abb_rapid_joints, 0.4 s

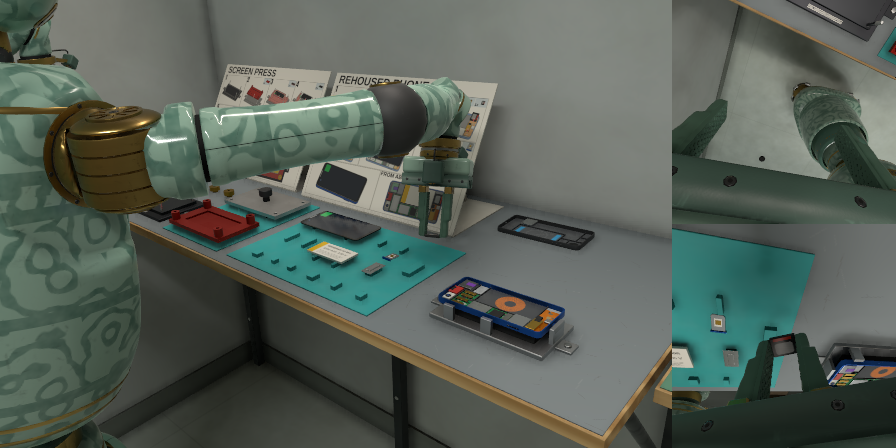R joints 103 43 -103 62 143 -127 50, 544 -391 63, -34 -8 -94, 23 -97 0, 24. L joints 103 83 -65 127 164 -144 104, 354 374 212, 0 0 -100, 0 -100 0, 110. Torso joints 261. Base. Camera -289 -800 463, 74 55 -38, 57 -82 -7
T_ROB_R: MoveAbsJ [103.2,43.2,-102.7,62.0,143.5,-127.0,49.8], vmax, fine, tool0;
T_ROB_R: g_MoveTo 24.3;
T_ROB_L: MoveAbsJ [102.8,83.3,-65.4,126.8,163.6,-143.8,103.5], vmax, fine, tool0;
T_ROB_L: g_MoveTo 110.0;
Set_torso [261.0];
Set_base [0.0,0.0,0.0];

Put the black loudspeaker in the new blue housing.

T_ROB_R: MoveAbsJ [105.2,54.0,-106.0,61.9,149.2,-123.0,66.3], vmax, fine, tool0;
T_ROB_R: g_MoveTo 22.0;
T_ROB_L: MoveAbsJ [102.9,83.2,-65.4,126.8,163.7,-143.8,103.6], vmax, fine, tool0;
